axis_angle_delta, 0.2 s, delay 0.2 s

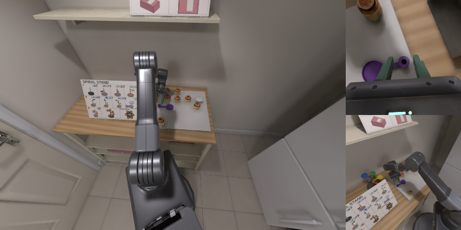R 588 -213 909, -36 35 -86, 70 72 0, 43. Base. Head -24 50. Camera -97 -33 1578, 59 -26 -77, -41 -91 0

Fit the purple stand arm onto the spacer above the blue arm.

position: 0.0 0.0 -0.5; rotation: -0.69 0.52 0.50 0.5
base: 0.0 0.0 0.0
head: -0.1 -0.1
